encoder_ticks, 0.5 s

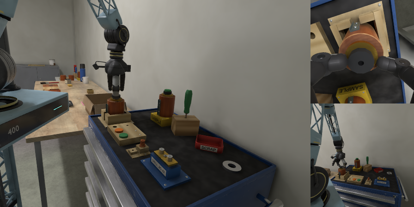R joints -29 12 25 132 -8 37 -44, 338 357 124, 0 0 -100, -24 97 0, 44, tips 0 -35 158, 30 124 157, 0 33 160, -30 124 157. Torso joints 583. Camera 556 -480 339, -3 96 -27, 100 5 7
1713,2189,2328,3546,1956,2473,1545,44,0,-35,158,30,124,157,0,33,160,-30,124,157,583

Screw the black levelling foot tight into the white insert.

1814,2199,2440,3548,1910,2479,1010,43,0,-34,157,30,125,157,0,33,160,-30,124,157,583
